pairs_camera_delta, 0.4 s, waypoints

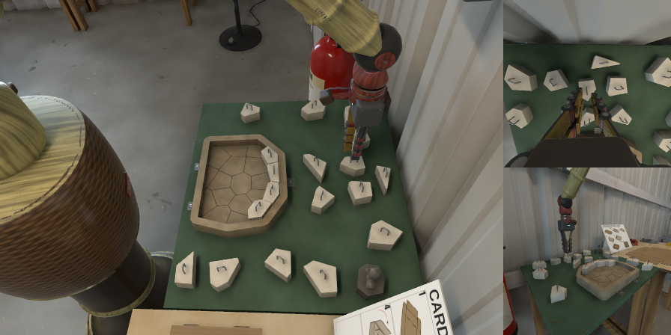R 242 -44 881, 8 60 80, 0 80 -60, 18. Base. Camera 780, -9 -60 -80

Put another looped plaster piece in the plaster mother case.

position x=+5 y=+4 z=+4 rotation rx=-0.3 ry=-0.9 rz=-2.8 | base forward=+0 left=+0 turn_left=+0.0
